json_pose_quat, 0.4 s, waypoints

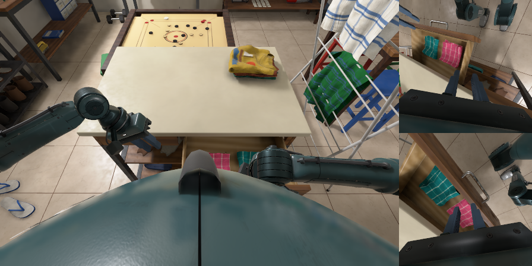R 298 -144 813, 21 1 -98, -88 44 -19, 25. L 390 145 868, -1 -46 -89, 0 89 -46, 28. Base. Head 0 55. Camera 101 0 1351, 57 0 -82, 0 -100 0
{"right": {"position": [0.298, -0.144, 0.813], "rotation": [0.095, -0.528, 0.842, -0.051], "gripper": 0.025}, "left": {"position": [0.390, 0.145, 0.868], "rotation": [0.003, 0.001, -0.971, 0.238], "gripper": 0.028}, "base": [0.000, 0.000, 0.000], "head": [0.001, 0.961]}

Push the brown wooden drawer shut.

{"right": {"position": [0.250, -0.142, 0.745], "rotation": [0.146, -0.704, 0.692, -0.065]}}
